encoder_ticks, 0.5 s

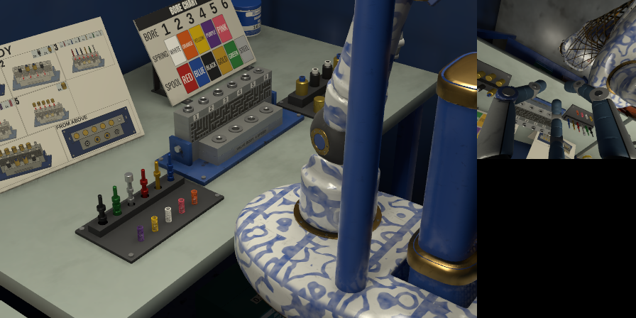R joints 17 -16 -47 117 -12 75 -149, 146 -285 310, 0 0 -100, 0 100 0, 33, tips 0 -27 147, 20 12 147, -20 12 147. Torso joints 541. Base. Camera -528 1029 938, 53 -67 -52, -79 -62 -1
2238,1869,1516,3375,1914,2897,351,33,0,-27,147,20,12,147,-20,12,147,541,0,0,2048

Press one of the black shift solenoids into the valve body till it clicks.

2238,1869,1516,3375,1913,2897,351,26,0,-21,146,18,10,147,-18,10,147,541,-1,-112,2047
